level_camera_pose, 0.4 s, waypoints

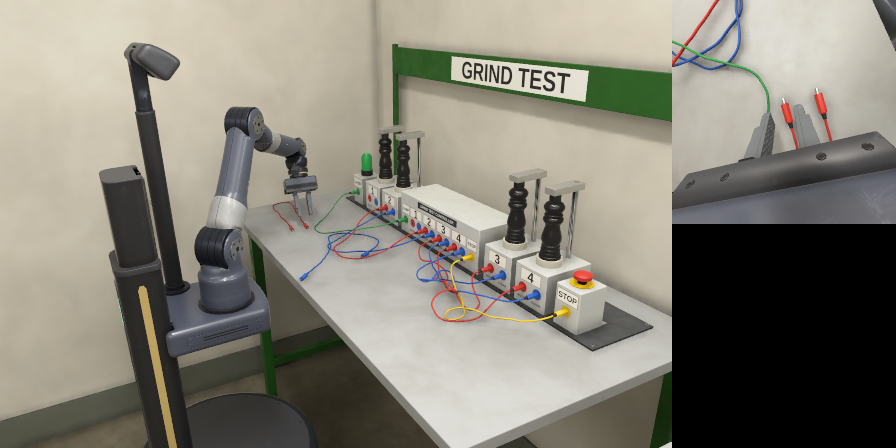R -140 677 1836, 13 90 -42, -96 0 -29, 28. Base. Camera 1581, -2 37 93, 100 5 0
R465669709513590458404500471028 B500500500

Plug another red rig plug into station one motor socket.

R465679709512590459405499469028
